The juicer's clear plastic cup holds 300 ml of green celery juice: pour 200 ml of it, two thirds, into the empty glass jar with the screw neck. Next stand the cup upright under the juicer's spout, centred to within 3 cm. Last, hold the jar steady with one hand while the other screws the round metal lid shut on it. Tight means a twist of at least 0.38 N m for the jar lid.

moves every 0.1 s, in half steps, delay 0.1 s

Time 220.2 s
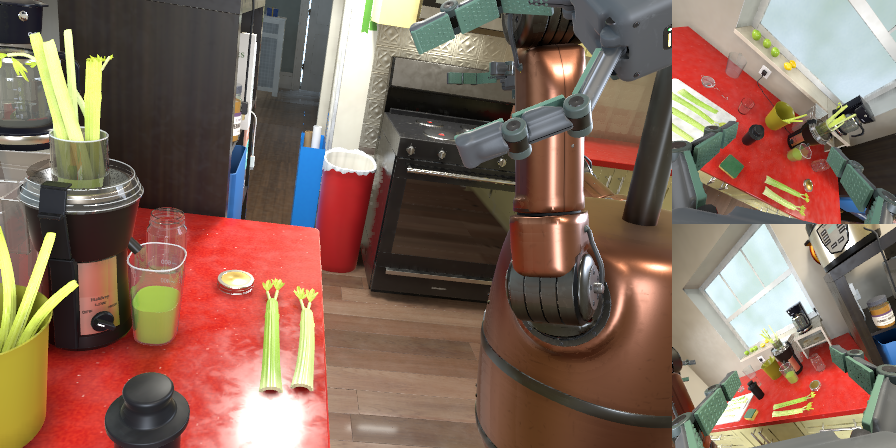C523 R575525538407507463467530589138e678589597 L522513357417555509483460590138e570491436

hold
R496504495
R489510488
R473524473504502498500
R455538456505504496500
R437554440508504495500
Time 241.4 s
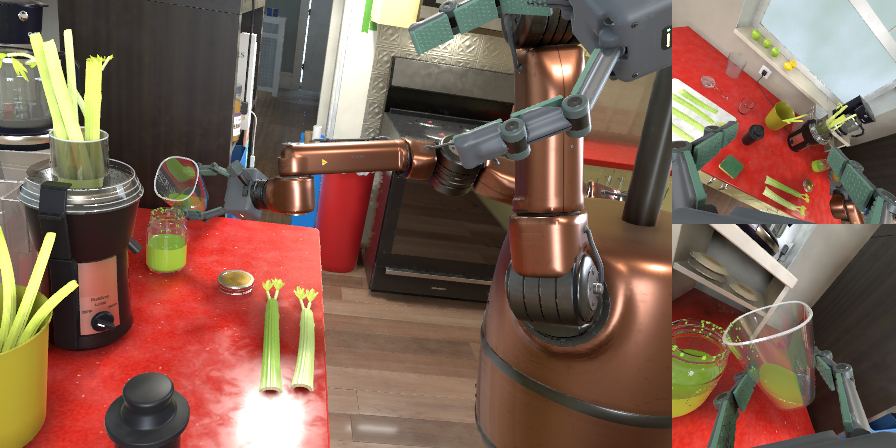C523 R435608524411524538506423563085e576571522 L522513357417555509483459590138e570491436

hold
hold
hold
hold
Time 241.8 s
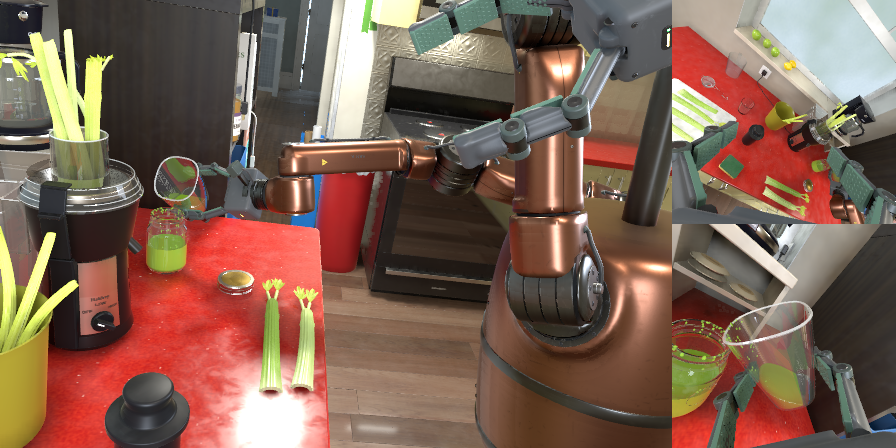C523 R435608524411524538506423563085e576571522 L522513357417555509483459590138e570491436

hold
hold
hold
hold
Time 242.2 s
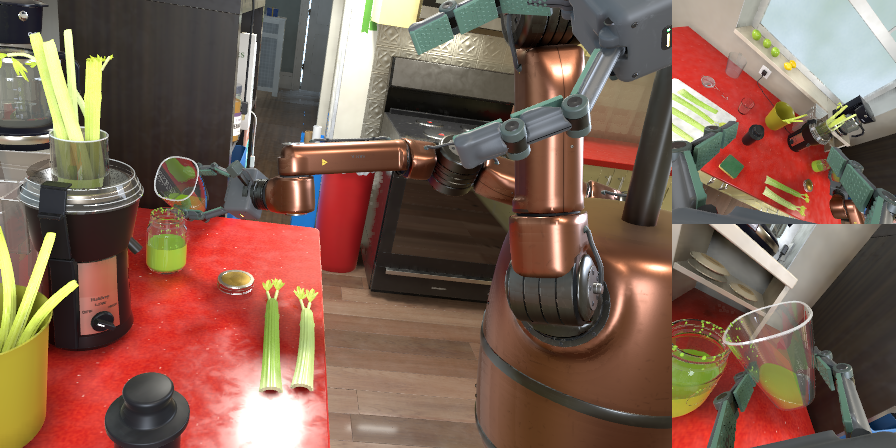C523 R435608524411524538506423563085e576571522 L522513357417555509483459590138e570491436

hold
hold
hold
hold
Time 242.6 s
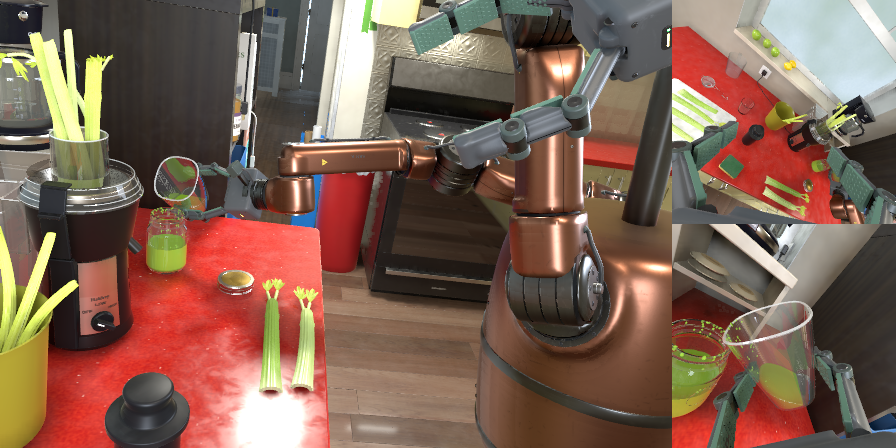C523 R435608524411524538506423563085e576571522 L522513357417555509483459590138e570491436

hold
hold
hold
hold
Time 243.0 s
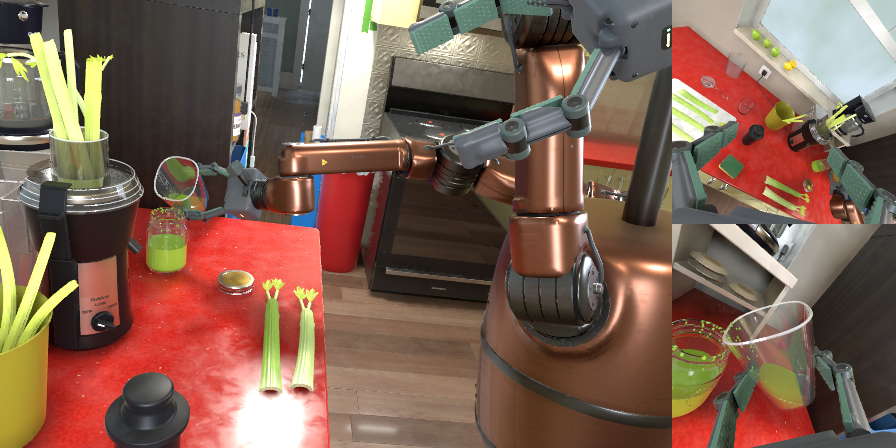C523 R435608524411524538506423563085e576571522 L522513357417555509483459590138e570491436

hold
hold
hold
hold
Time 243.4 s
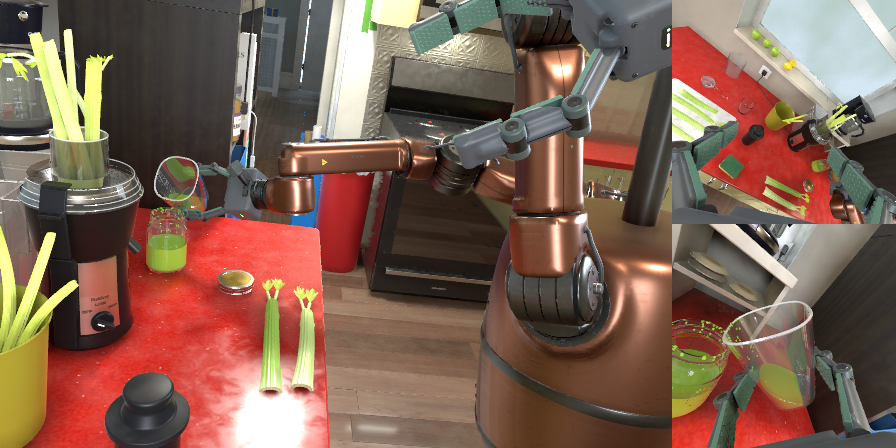C523 R435608524411524538506423563085e576571522 L522513357417555509483459590138e570491436

hold
hold
hold
hold
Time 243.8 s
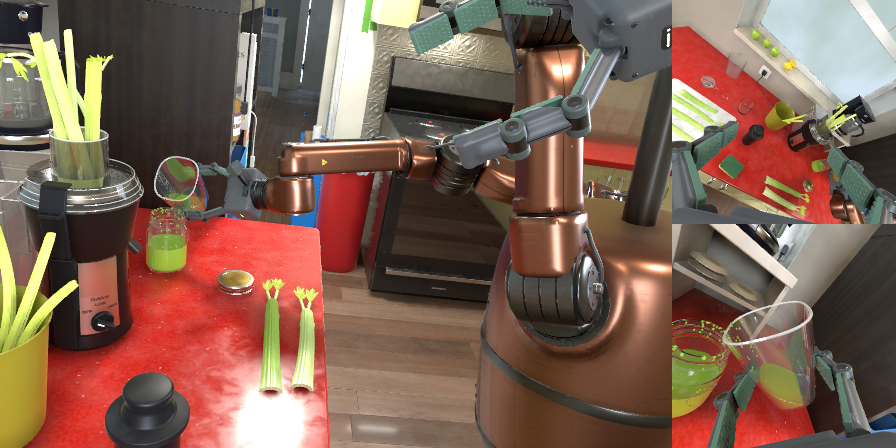C523 R435608524411524538506423563085e576571522 L522513357417555509483459590138e570491436

hold
hold
hold
hold
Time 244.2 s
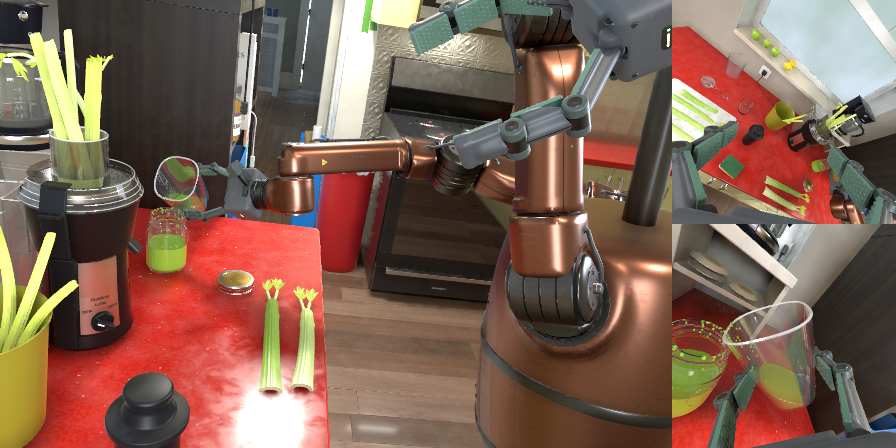C523 R435608524411524538506423563085e576571522 L522513357417555509483459590138e570491436

hold
hold
hold
hold
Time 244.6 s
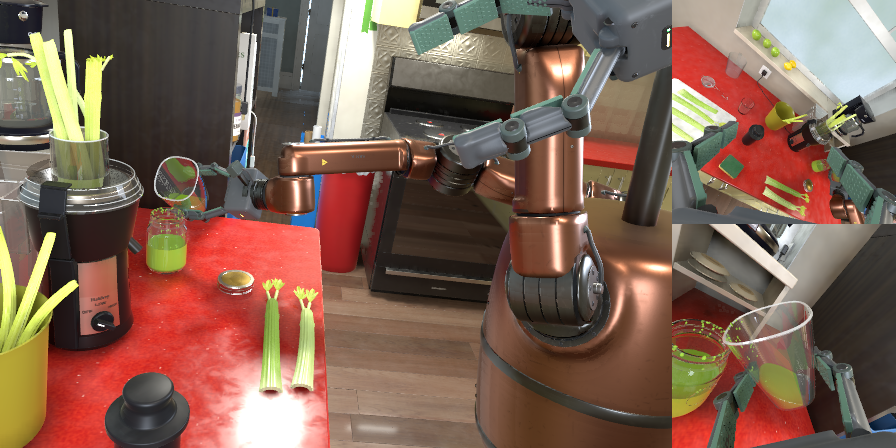C523 R435608524411524538506423563085e576571522 L522513357417555509483459590138e570491436

hold
hold
hold
hold
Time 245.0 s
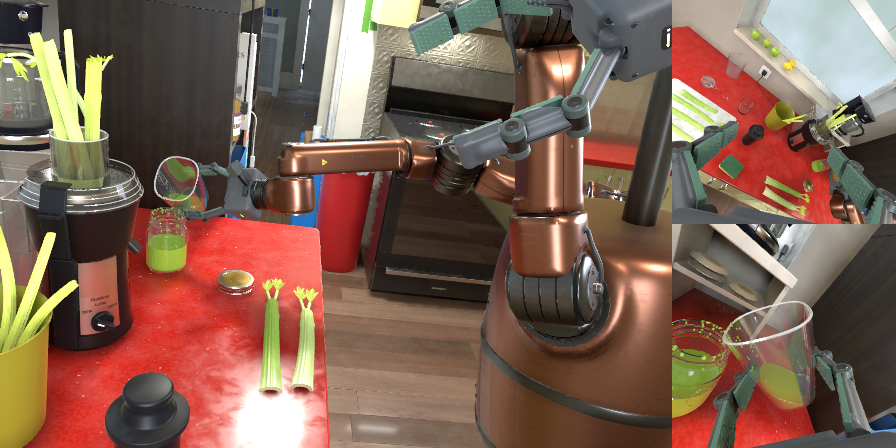C523 R435608524411524538506423563085e576571522 L522513357417555509483459590138e570491436

hold
hold
hold
hold
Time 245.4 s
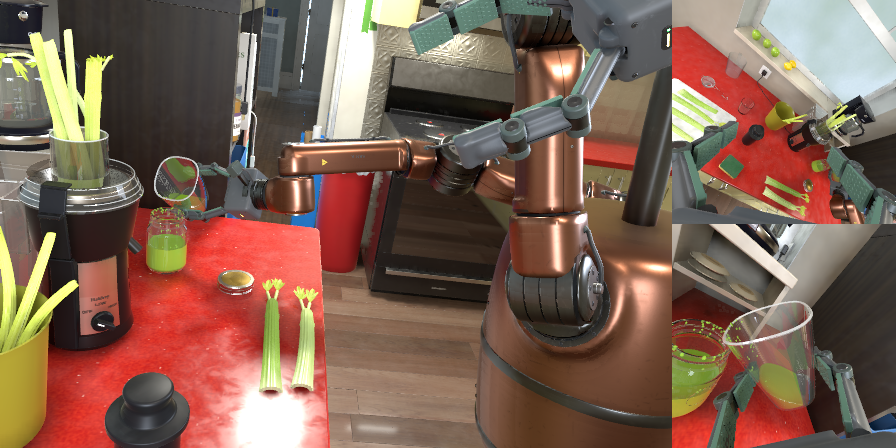C523 R435608524411524538506423563085e576571522 L522513357417555509483459590138e570491436

hold
hold
hold
hold
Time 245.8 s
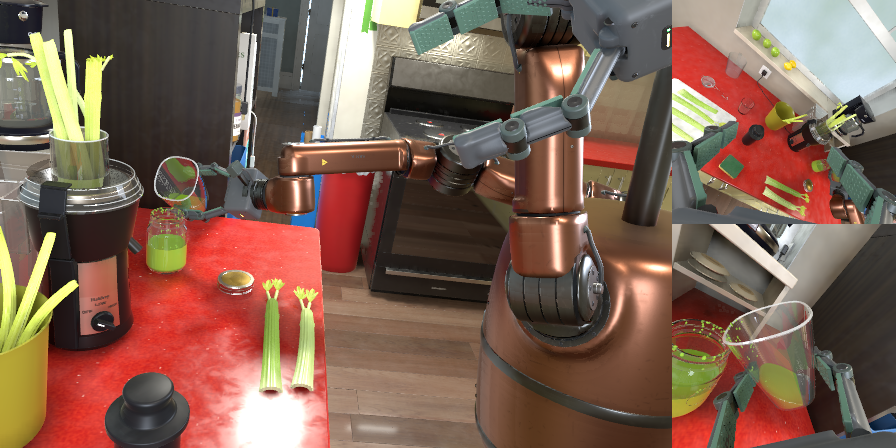C523 R435608524411524538506423563085e576571522 L522513357417555509483459590138e570491436

hold
hold
hold
hold
